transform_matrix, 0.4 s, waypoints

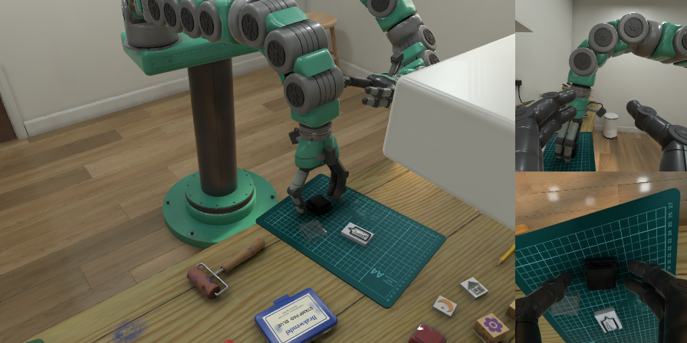R 889 -173 25, 14 4 -99, -5 100 4, 65, tips 0 -44 145, 12 40 147, -12 36 146. L 785 -14 187, 14 -96 26, -99 -14 0, 60, tips 0 39 145, 12 -38 146, -12 -37 146. Camera 1387 -609 579, -69 41 -60, 51 86 -1
right matrix: -0.990 -0.048 0.135 0.889 -0.043 0.998 0.042 -0.173 -0.137 0.035 -0.990 0.025; gripper: 0.065; thumb: 0.000 -0.044 0.145; index: 0.012 0.040 0.147; middle: -0.012 0.036 0.146
left matrix: -0.041 -0.990 0.138 0.785 0.256 -0.144 -0.956 -0.014 0.966 -0.003 0.260 0.187; gripper: 0.060; thumb: 0.000 0.039 0.145; index: 0.012 -0.038 0.146; middle: -0.012 -0.037 0.146

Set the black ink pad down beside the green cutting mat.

right matrix: -0.990 -0.048 0.136 0.877 -0.043 0.998 0.042 -0.173 -0.138 0.036 -0.990 0.069; gripper: 0.070; index: 0.012 0.043 0.147; middle: -0.012 0.042 0.146
left matrix: -0.041 -0.990 0.138 0.785 0.256 -0.144 -0.956 -0.014 0.966 -0.003 0.259 0.187; middle: -0.012 -0.038 0.146
